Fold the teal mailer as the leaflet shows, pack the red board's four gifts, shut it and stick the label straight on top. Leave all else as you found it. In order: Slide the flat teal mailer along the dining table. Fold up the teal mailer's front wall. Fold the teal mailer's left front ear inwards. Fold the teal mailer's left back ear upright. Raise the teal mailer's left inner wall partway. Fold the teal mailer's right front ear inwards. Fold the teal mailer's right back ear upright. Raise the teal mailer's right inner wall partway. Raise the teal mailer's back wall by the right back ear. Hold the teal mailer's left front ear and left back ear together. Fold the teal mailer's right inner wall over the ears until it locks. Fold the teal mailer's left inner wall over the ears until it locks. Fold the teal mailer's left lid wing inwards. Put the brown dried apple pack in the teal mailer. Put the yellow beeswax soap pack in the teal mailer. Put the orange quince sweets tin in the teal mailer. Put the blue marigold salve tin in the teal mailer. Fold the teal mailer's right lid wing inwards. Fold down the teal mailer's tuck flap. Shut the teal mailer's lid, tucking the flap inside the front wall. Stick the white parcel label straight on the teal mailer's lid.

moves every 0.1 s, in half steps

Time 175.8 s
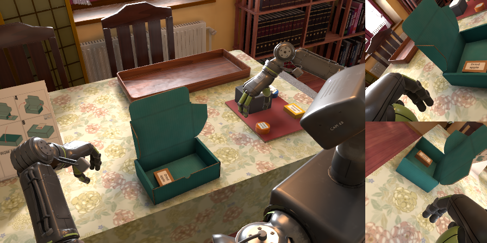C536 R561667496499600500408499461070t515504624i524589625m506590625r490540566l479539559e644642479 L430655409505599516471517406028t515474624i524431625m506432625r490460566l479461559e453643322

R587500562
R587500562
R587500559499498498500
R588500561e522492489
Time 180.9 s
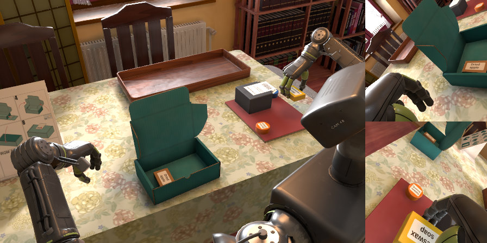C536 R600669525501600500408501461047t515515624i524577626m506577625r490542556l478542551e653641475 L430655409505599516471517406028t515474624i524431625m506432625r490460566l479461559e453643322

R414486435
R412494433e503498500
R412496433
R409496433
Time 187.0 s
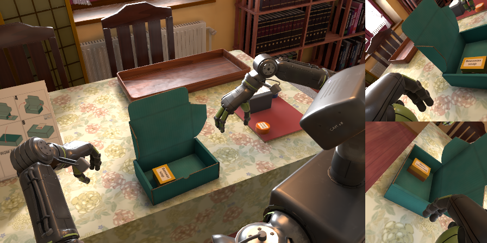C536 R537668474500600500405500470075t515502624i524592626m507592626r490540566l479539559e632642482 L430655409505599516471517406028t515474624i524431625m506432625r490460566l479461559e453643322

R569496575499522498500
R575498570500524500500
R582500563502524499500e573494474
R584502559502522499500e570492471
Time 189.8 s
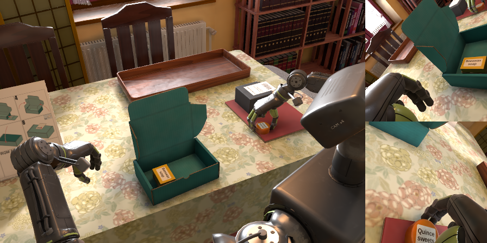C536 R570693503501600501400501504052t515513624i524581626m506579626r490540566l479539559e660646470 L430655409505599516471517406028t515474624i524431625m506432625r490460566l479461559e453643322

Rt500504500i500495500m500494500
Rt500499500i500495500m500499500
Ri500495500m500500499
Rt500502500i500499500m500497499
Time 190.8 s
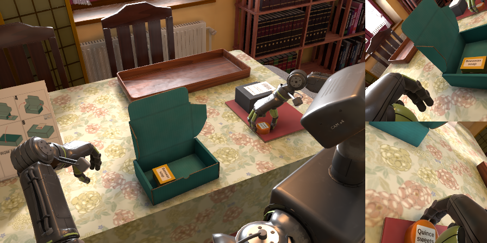C536 R570693503501600501400501504047t516514624i524577625m506576625r490540562l479539556e660646470 L430655409505599516471517406028t515474624i524431625m506432625r490460566l479461559e453643322

Rr500500497
Rr500501497l500500498
hold
hold
Rr500501498l500501499
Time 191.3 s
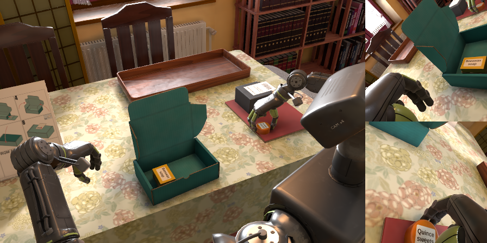C536 R570693503501600501400501504047t516514624i524577625m506576625r490541558l479540552e660646470 L430655409505599516471517406028t515474624i524431625m506432625r490460566l479461559e453643322

hold
hold
Rt500513498r499501499l500501499
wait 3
R502452499
R500406497
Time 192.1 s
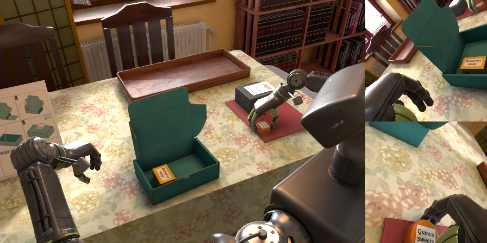C536 R570693503501600500400501504047t516514624i524577625m506576625r490542556l478541551e660645470 L430655409505599516471517406028t515474624i524431625m506432625r490460566l479461559e453643322

R493390492e488474511
R481400485500498500500
R456428465500490500500
R431460449500482500500
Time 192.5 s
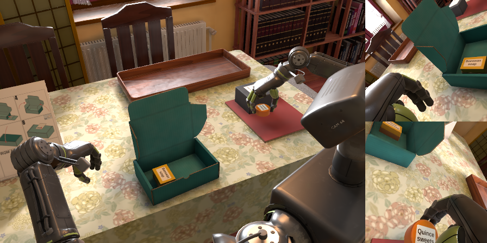C536 R565670500500600501400500501047t516514624i524577625m506576625r490542556l478541551e655641474 L430655409505599516471517406028t515474624i524431625m506432625r490460566l479461559e453643322

R417482439500478500500
R415490436500476500500
R420494430500476500500e427498526
R424496426500476500500e429494522
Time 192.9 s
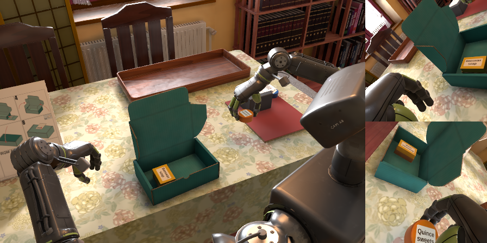C536 R546667486501600500401501483047t516514624i524577625m506576625r490542556l478541551e639641480 L430655409505599516471517406028t515474624i524431625m506432625r490460566l479461559e453643322

R433500421500476500500e432498517
R436504415498476501500e430502514
R433504418498478501500e424502511
R428504424500480500500e416500507
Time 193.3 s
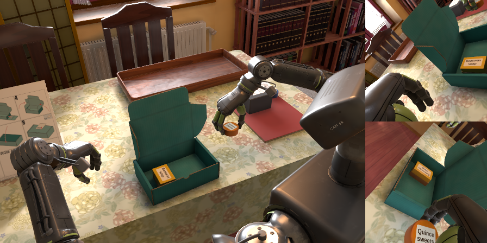C536 R533668470501600500405501468047t516514624i524577625m506576625r490542556l478541551e624641484 L430655409505599516471517406028t515474624i524431625m506432625r490460566l479461559e453643322

R420502437501488502500e409498503 Le500502503
R411504450500494503500e404494497
R406506457498496501500
R406508463498496501500
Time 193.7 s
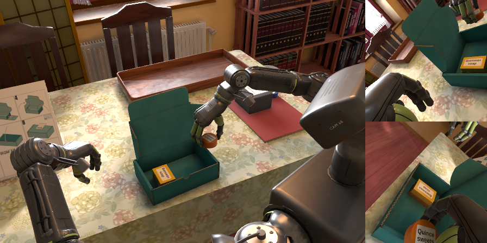C536 R511669457501600500409501460047t516514624i524577625m506576625r490542556l478541551e603640483 L430656409505599516471517406028t515474624i524431625m506432625r490460566l479461559e453644322

R424536471
R445566479
R472586490501500502500
R495590497
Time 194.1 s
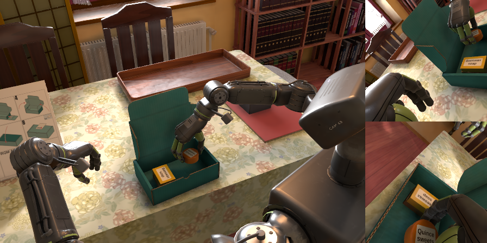C536 R498682452501600500409501459047t516514624i524577625m506576625r490542556l478541551e591647480 L430656409505599516471517406028t515474624i524431625m506432625r490460566l479461559e453644322

R503576500
R504552502e510524499
R503526500
R503506500
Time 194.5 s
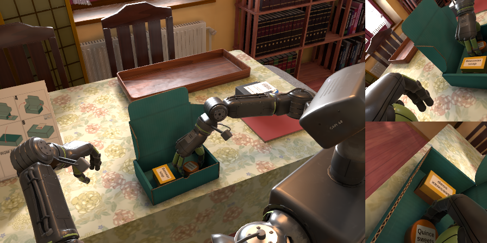C536 R498695452501600500409501459047t516514624i524577625m506576625r490542556l478541551e592653479 L430655409505599516471517406028t515474624i524431625m506432625r490460566l479461559e453644322

hold
R503498500
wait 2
Rt500506500i500497500m500496500
Rt500501500i500499500m500499500
Rt500498500i500502500m500502500
Rt500496500i500505500m500504500
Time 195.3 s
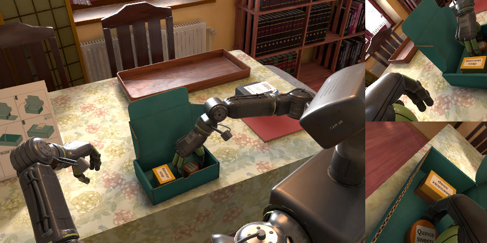C536 R498695452501600500409501459050t515512624i524578626m506577626r490542556l478541551e592653479 L430655409505599516471517406028t515474624i524431625m506432625r490460566l479461559e453644322

Rt500496500i500505500m500505500
hold
Rt500499500i500502500m500504500r500500502l500499501
Rt500501500m500502500r500498506l501498505
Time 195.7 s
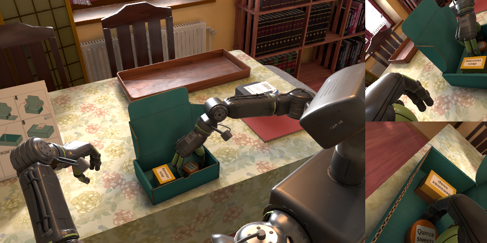C536 R498695452501600500409501459058t515509624i524582626m506582626r490542557l478541551e592653479 L430655409505599516471517406028t515474624i524431625m506432625r490460566l479461559e453644322

Rr500500505l500499504
Rr500499503l500499503
R502482499r500500502l500500502
R502454499r500500502
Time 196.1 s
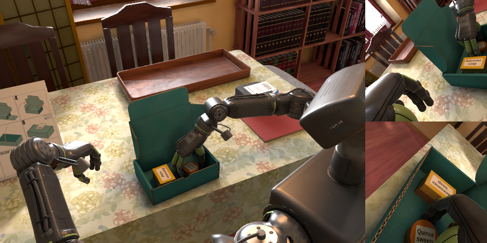C536 R498694452501600500409501459058t515510624i524583626m506583626r490541562l478540556e592652479 L430655409505599516471517406028t515474624i524431625m506432625r490460566l479461559e453644322

R504424499t500489500i500511500m500511500r500500502l501500502
R506402500r500500502
R521402506r500500502l501500502
R550416517e536456514
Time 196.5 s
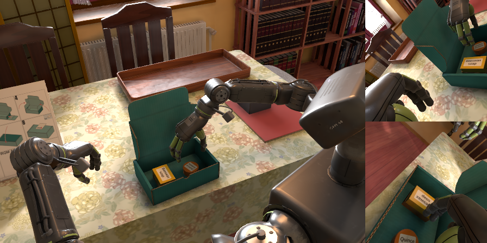C536 R500675452500600501409501458078t515500624i524593626m507593626r490541564l479539558e592644480 L430655409505599516471517406028t515474624i524431625m506432625r490460566l479461559e453644322

R579446529500502500500r500500501e567470519
R595474536500504500500r500499501l500500501
R601492542500506500500
R600500548499506498500
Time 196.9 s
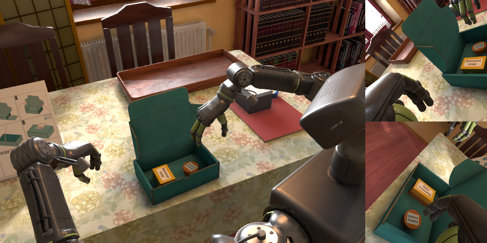C536 R516668458500600501408500461080t515499624i524594626m507594626r490541566l479539559e611641484 L430655409505599516471517406028t515474624i524431625m506432625r490460566l479461559e453644323

R592496560499514498500
R580494573500528500500
R570494582500536500500e586492489
R565494589500538500500
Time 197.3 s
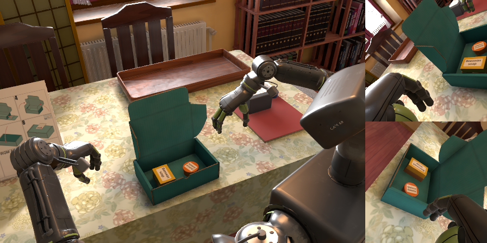C536 R537668475500600500402500478080t515499624i524594626m507594626r490540566l478539560e631641483 L430655409505599516471517406028t515474624i524431625m506432625r490460566l479461559e453644322

R562494592500538500500
R559498592500538500500
R558498593500538500500
R558498593500538500500
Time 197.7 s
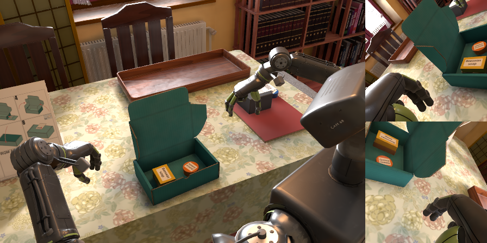C536 R549667495500600500400500507080t515499624i524594626m507594626r490540566l478539560e643641479 L430655409505599516471517406028t515474624i524431625m506432625r490460566l479461559e453643322

R558498593502540499500
R558498593502540499500
R558498593500538500500
R558500590500538500500e516494494
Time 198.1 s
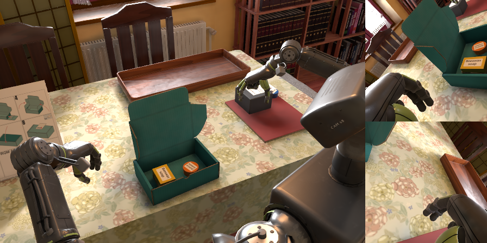C536 R561667513500600500406500533080t515499624i524594626m507594626r490540566l478539560e649641477 L430655409505599516471517406028t515474624i524431625m506432625r490460566l479461559e453643322

R559500592502538499500e510494496
R558498593503538500500e506496500
R556498592503538500500e496496501
R556498592500538500500e489496502
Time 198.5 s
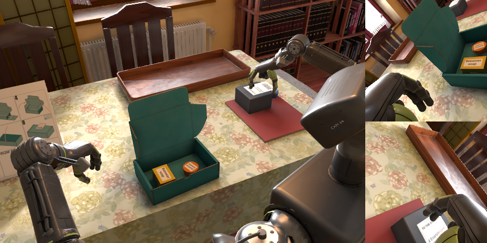C536 R575668536500600500421500561080t515499624i524594626m507594626r490540566l478539560e650640476 L430655409505599516471517406028t515474624i524431625m506432625r490460566l479461559e453644323

R556498592500538500500e481496509
R556498592503538500500e477494510
R556496592503538500500
R556498592502538499500
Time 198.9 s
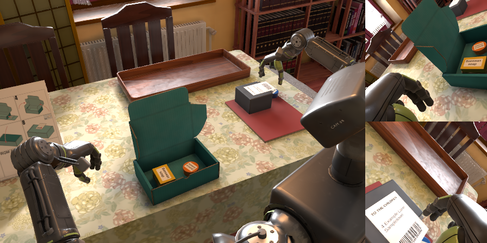C536 R588668557500600500442500581080t515499624i524594626m507594626r490540566l478539560e645638479 L430655409505599516471517406028t515474624i524431625m506432625r490460566l479461559e453643322

R542498569502530499500
R519496531
R502496506503504500500
hold
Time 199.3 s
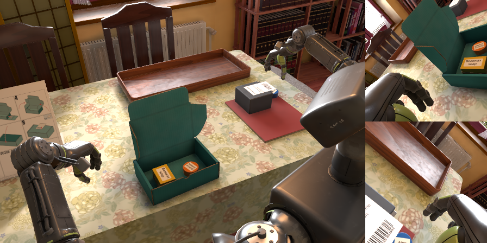C536 R593668566500600500454500589080t515499624i524594626m507594626r490540566l478539560e640637480 L430655409505599516471517406028t515474624i524431625m506432625r490460566l479461559e453643322

hold
R501538502
R501580504
R501594504
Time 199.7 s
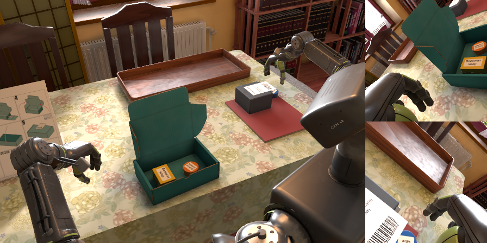C536 R593676566501600500454500589080t515499624i524594626m507594626r490540566l478539560e640641480 L430655409505599516471517406028t515474624i524431625m506432625r490460566l479461559e453643322

R500586503
R500568500
R502548499
R500524497
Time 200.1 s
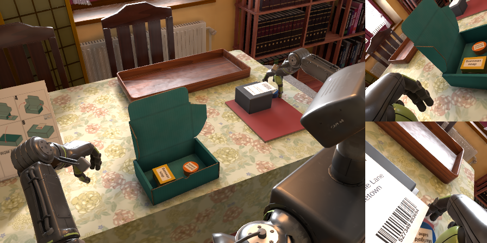C536 R594692567500600500454500589080t515499624i524594626m507594626r490540566l478539560e641647480 L430655409505599516471517406028t515474624i524431625m506432625r490460566l479461559e453643322

hold
hold
Rt500505500i500496500m500495500
hold
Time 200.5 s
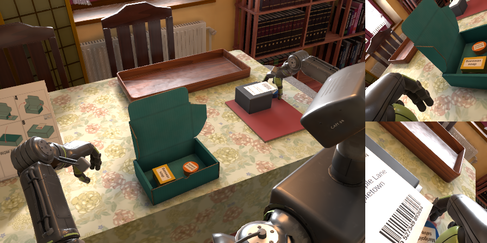C536 R593693567500600500454500589078t515500624i524593626m507593626r490540566l478539560e641647479 L430655409505599516471517406028t515474624i524431625m506432625r490460566l479461559e453643322

Rt500505500i500496500
Rt500505500i500496500m500495500
Rt500505500i500496500m500495500
Rt499505500i500496500m500495500
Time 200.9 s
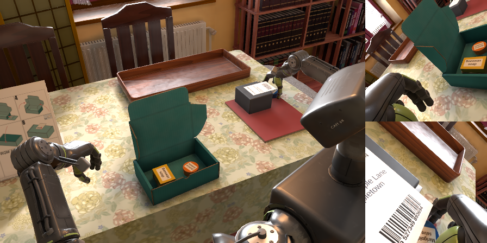C536 R593693567500600500454500589064t516507624i524587626m506586626r490540566l478539560e641647479 L430655409505599516471517406028t515474624i524431625m506432625r490460566l479461559e453643322

Rt499505500i500496500m500495500
Rt500505500i500496500m500495500
Rt500504500i500495500m500495500
Rt500504500i500495500m500494500
